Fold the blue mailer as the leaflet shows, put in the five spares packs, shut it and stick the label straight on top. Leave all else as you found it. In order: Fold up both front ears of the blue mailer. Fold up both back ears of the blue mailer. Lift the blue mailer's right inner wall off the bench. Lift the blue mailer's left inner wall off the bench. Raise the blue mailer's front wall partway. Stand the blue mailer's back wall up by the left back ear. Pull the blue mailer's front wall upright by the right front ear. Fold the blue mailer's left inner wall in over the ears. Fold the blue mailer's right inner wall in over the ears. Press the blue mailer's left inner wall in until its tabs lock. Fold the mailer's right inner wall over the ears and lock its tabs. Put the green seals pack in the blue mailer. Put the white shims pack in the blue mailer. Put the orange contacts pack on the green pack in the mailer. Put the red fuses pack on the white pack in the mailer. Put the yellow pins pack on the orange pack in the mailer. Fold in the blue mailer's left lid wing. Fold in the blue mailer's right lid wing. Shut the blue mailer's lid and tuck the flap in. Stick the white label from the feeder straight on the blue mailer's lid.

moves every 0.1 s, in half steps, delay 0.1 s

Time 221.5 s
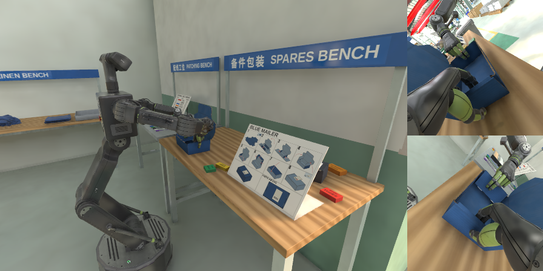C518 R487626569503600508450494586003t516545623i523565624m506563623r489546558l478542551e477563478 L457624625514597482459522589052t515487624i523420626m507420625r490459561l479461559e372565664

Li500502499r500502510
hold
L493548511t500495500i500501499m499500500r500501506
L493546511r500500505
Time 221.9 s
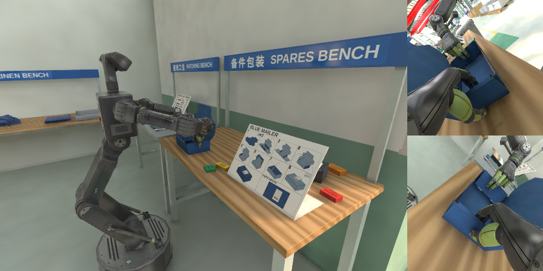C518 R487626569503600508450494586003t516545623i523565624m506563623r489546558l478542551e477563478 L457624625514597483459522589051t515486624i524419625m506420625r490460562l479461559e372565664

L495544510i500501500r500500504
L495540510t500496500i500500501m500500501
Lm501500500
Lt500497500
Lt500497501
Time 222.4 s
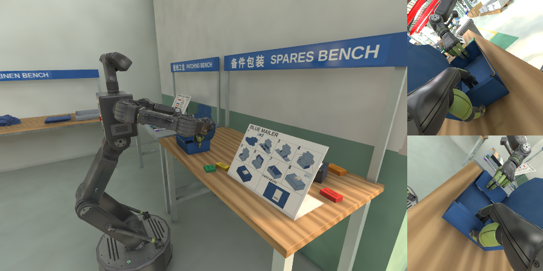C518 R487626569503600508450494586003t516545623i523565624m506563623r489546558l478542551e477563478 L457624625514598483459522589046t515480624i524418626m506419625r490458561l479461559e372565664

Lt500497500
Lt500497500
Lt500496500
hold
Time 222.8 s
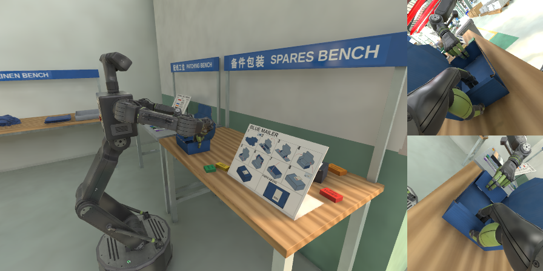C518 R487626569503600508450494586003t516545623i523565624m506563623r489546558l478542551e477563478 L457624625514598482459522589042t515476624i524418626m507419625r490458561l479461559e372565664

Lt500497500
Lt500497500
Lt500497500
Lt499497500
Lt499497500
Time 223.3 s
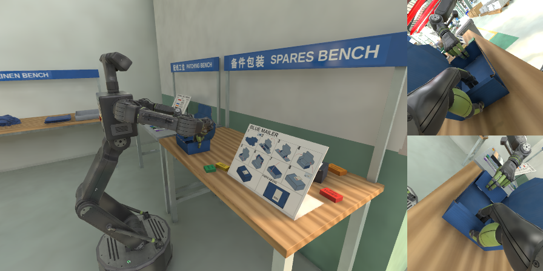C518 R487626569503600508450494586003t516545623i523565624m506563623r489546558l478542551e477563478 L457624625514598482459522589038t515471625i524418626m507419625r490458561l479461559e372565664

L495538510t500497500
L495536510t500501500
L495534510499498512500t501494498i500504500m500504500r500502504l500500499
L495532510r500502503
L495532508499500510500i500504499l500500498
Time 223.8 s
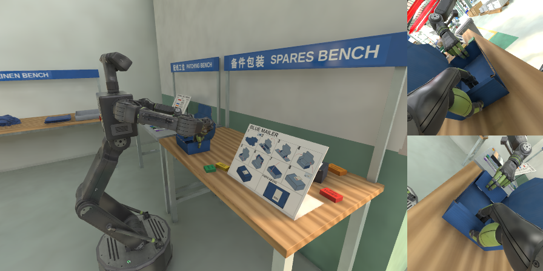C518 R487626569503600508450494586003t516545623i523565624m506563623r489546558l478542551e477563478 L457624625512598483458520589035t515470624i524419626m507420625r490458561l478461559e373565664

L495530508499500510500r500501502
L495526510499498510500i500503499
L495524510
L495522508499498508500
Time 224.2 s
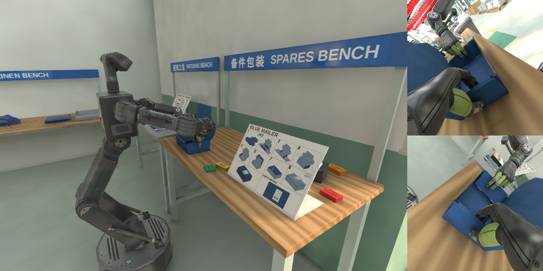C518 R487626569503600508450494586003t516545623i524565624m506563623r489546558l478542551e477563478 L457624625511598485458519589034t515469624i524421625m507421625r490457560l478461557e373564664

L495520508
L495518508499500508500
Lt500495499m500503499
L497516506499498506500
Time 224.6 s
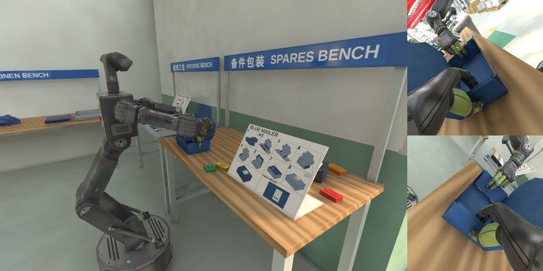C518 R487626569503600508450494586003t516545623i523565624m506563623r489546558l478542551e477563478 L457624625510598486458517589033t515469624i524421625m507421625r490457561l478461557e373564664

L497514506499498506500
L497512506t501495499i500503500l501499499
L497512506499500506500
Lt501494499r500502501
